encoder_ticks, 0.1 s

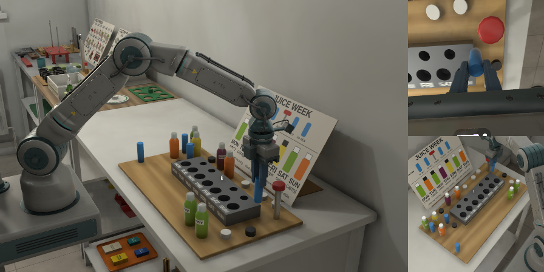R joints 30 39 -2 78 2 62 -33, 573 -312 979, 1 -1 -100, 1 -100 1, 23. Torso joints 508. Base. Camera -107 -1207 1576, 45 80 -38, 87 -49 1
2385,2494,2020,2936,2066,2755,1676,23,508,0,0,2048

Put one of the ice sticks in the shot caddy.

2345,2450,2022,3003,2064,2735,1717,0,508,0,0,2048
